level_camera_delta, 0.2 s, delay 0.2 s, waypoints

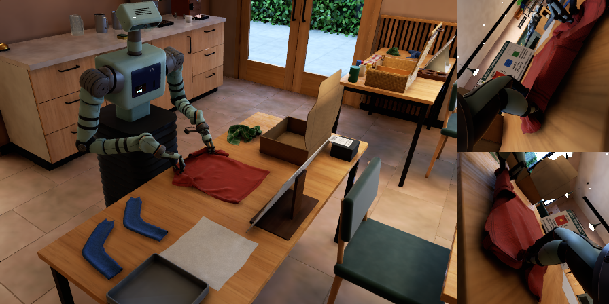R -205 942 1440, 31 93 -21, 95 -31 5, 0, tips 11 37 105, 18 43 106, 2 44 105. L -67 945 1632, 31 93 -21, -38 33 86, 0, tips 9 -38 103, 18 -39 105, 2 -43 108. Base. Camera 968, 1 50 87, 100 -2 0

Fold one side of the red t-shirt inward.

R498500498502505498501t507536478i497475486m502488494 L502500502498495501500t509467480i496523486m503517489 B500500500
